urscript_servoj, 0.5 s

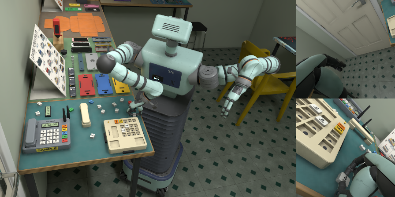R joints 117 28 -100 130 -129 121 -33, 331 -78 2, 0 0 -100, 43 -90 0, 6, tips 15 25 90, 16 51 92, 5 36 54. L joints 86 130 -44 125 142 -80 41, 378 361 273, 1 0 -100, -98 19 -1, 81, tips 13 10 103, 18 -89 104, 3 -90 105. Torso joints 167. Base. Camera 1299 288 933, -76 -23 -61, -38 92 11
servoj([2.0428, 0.4913, -1.7391, 2.2773, -2.2586, 2.1178, -0.5799]) # right
rq_move(235) # right
set_thumb([0.015, 0.025, 0.090]) # right
set_index([0.016, 0.051, 0.092]) # right
set_middle([0.005, 0.036, 0.054]) # right
servoj([1.5067, 2.2732, -0.7661, 2.1882, 2.4803, -1.4018, 0.7070]) # left
rq_move(0) # left
set_thumb([0.013, 0.010, 0.103]) # left
set_index([0.018, -0.089, 0.104]) # left
set_middle([0.003, -0.090, 0.105]) # left
set_torso([0.167])
set_base([0.000, 0.000, 0.0000])

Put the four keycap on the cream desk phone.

servoj([2.1326, 0.5692, -1.6856, 2.2942, -2.2027, 2.1161, -0.6676]) # right
rq_move(255) # right
set_thumb([0.016, 0.034, 0.087]) # right
set_index([0.017, 0.042, 0.087]) # right
set_middle([0.005, 0.037, 0.053]) # right
servoj([1.5073, 2.2742, -0.7658, 2.1890, 2.4810, -1.4020, 0.7072]) # left
set_base([0.000, 0.000, -0.0003])
